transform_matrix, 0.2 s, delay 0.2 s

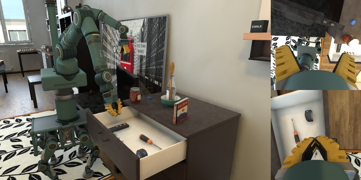R 213 -701 254, 21 -30 -93, -97 -17 -16, 0. L 531 -74 492, 0 0 -100, 0 -100 0, 87. Camera -100 -1577 653, 42 86 -28, 90 -44 -1
right matrix: 0.111 -0.972 0.209 0.213 -0.937 -0.173 -0.304 -0.701 0.331 -0.162 -0.930 0.254; gripper: 0.000
left matrix: 1.000 0.000 0.001 0.531 0.000 -1.000 0.000 -0.074 0.001 0.000 -1.000 0.492; gripper: 0.087

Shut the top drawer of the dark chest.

right matrix: 0.038 -0.927 0.374 0.138 -0.949 -0.151 -0.277 -0.745 0.313 -0.345 -0.885 0.208
left matrix: 1.000 0.000 0.000 0.531 0.000 -1.000 0.000 -0.074 0.000 0.000 -1.000 0.491
